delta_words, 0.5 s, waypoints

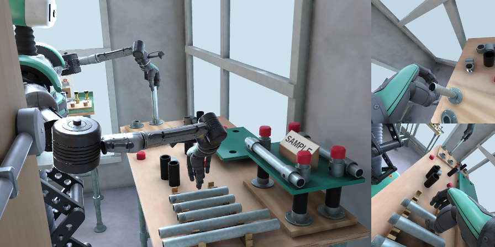R 18 483 921, 0 100 0, -26 0 97, 35, tips 15 22 124, 21 72 125, 4 72 125, -12 72 122, -27 74 109. L -163 365 1659, 0 100 0, -33 0 -94, 18, tips 15 -31 124, 24 -63 125, 6 -65 125, -10 -40 57, -22 -41 52. Base. Camera 566, -1 32 95, 100 3 0

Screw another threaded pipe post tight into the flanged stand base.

R left 1 down 46 away 1 tipaway 0 close 1t500500500i500501500m500500500r500500500l500500500 L left 2 down 2 away 1 cw 61 close 14t501484495i499509498m500510497r500498499l501500500 B500500500
